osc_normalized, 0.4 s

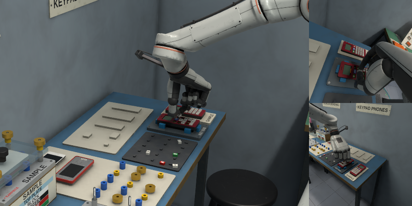R 607 -84 50, 6 0 -100, -19 -98 -1, 0, tips 25 51 155, 26 81 157, 9 63 92, -14 59 82, -31 58 74. Base. Camera 41 1292 705, 40 -83 -38, -89 -45 5

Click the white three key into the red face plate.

[-0.008, -0.132, -0.063, -0.003, -0.024, 0.284, 1.00, 0.000, 0.000, 0.000, 0.000, 0.000, 0.000, 0.000, 0.000, 0.000, 0.000, 0.000, 0.000, 0.000, 0.000, 0.000, 0.000, 0.000, 0.000]
